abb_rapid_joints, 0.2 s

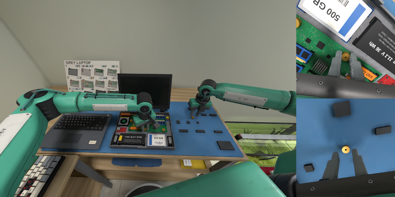R joints 97 77 -106 120 -93 81 -122, 466 -401 846, 0 0 -100, -26 -97 0, 27. L joints 88 9 -97 106 86 -83 -71, 447 -75 832, -1 0 -100, -21 98 0, 17. Torso joints 545. Base. Camera 137 -21 1344, 73 -17 -66, -23 -97 0
T_ROB_R: MoveAbsJ [96.8,76.7,-105.7,119.7,-93.3,81.0,-122.1], vmax, fine, tool0;
T_ROB_R: g_MoveTo 26.6;
T_ROB_L: MoveAbsJ [87.9,9.2,-97.4,105.5,86.0,-82.8,-70.9], vmax, fine, tool0;
T_ROB_L: g_MoveTo 16.6;
Set_torso [545.0];
Set_base [0.0,0.0,0.0];

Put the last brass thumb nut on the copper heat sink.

T_ROB_R: MoveAbsJ [99.4,76.6,-108.1,119.7,-92.8,80.7,-122.0], vmax, fine, tool0;
T_ROB_L: MoveAbsJ [89.1,9.3,-98.3,105.8,86.8,-81.4,-100.3], vmax, fine, tool0;
T_ROB_L: g_MoveTo 0.0;
Set_torso [542.9];
